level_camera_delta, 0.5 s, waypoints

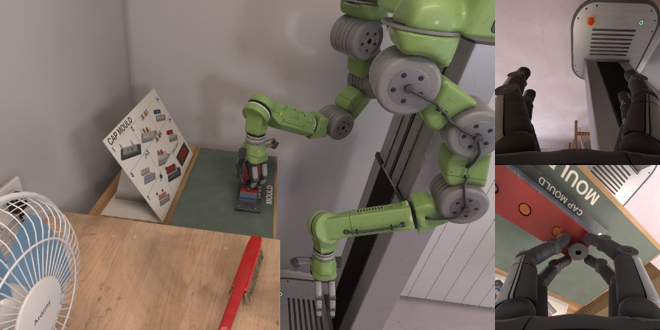R 69 630 908, 0 100 0, 57 0 -82, 19, tips 18 -17 147, 18 17 147, -18 18 147, -18 -17 147. L 301 824 654, 17 99 -1, 5 0 100, 126, tips 18 74 147, 18 -74 147, -18 -74 147, -18 74 147. Base. Camera 1520, 5 53 85, 100 -10 0

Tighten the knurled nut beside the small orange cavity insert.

R501500500500362500501i500500500m500501500r500500500 L500500500 B500500500
